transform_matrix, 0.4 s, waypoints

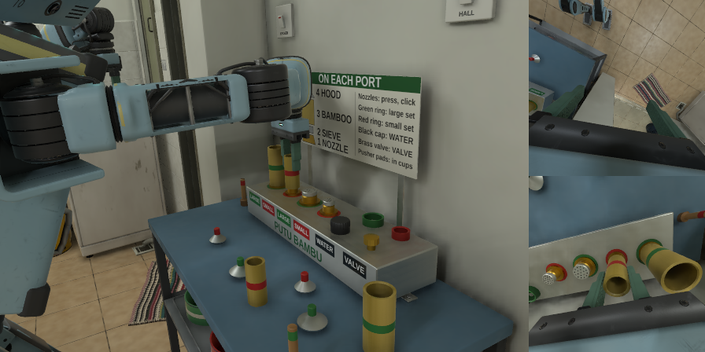R 623 -162 166, 0 0 -100, 24 97 0, 36. L 362 300 347, 0 1 -100, 0 100 1, 110. Base. Camera -90 -898 463, 61 73 -30, 75 -66 -7
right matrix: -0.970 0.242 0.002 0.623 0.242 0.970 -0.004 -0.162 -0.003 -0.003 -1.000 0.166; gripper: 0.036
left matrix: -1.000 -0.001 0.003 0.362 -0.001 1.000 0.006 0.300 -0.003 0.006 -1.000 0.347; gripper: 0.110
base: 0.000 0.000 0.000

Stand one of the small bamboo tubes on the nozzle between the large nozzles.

right matrix: -0.970 0.242 0.003 0.623 0.242 0.970 -0.004 -0.162 -0.004 -0.003 -1.000 0.152; gripper: 0.027
left matrix: -1.000 -0.001 0.003 0.362 -0.001 1.000 0.006 0.300 -0.003 0.006 -1.000 0.346
